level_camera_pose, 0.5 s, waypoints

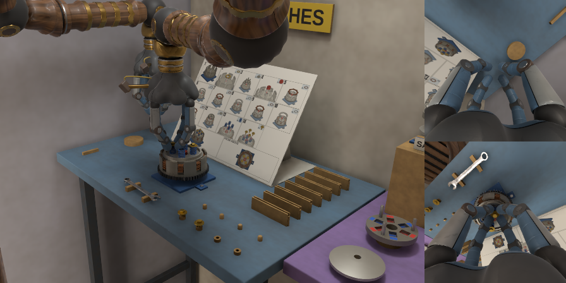R -95 385 979, 0 100 -1, 59 1 81, 16, tips 0 -18 180, 18 0 179, 0 18 180, -19 1 180. L -167 374 1233, 0 100 0, -79 0 -62, 26, tips 0 23 179, 23 0 179, 0 -23 179, -23 0 179. Base. Camera 1307, 0 36 93, 100 -1 0
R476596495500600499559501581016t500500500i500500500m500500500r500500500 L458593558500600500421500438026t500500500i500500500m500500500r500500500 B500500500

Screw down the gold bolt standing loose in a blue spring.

R476597495500600500600500492001t500507497i496500499m500495498r508497497 L458593558500600500421500438027
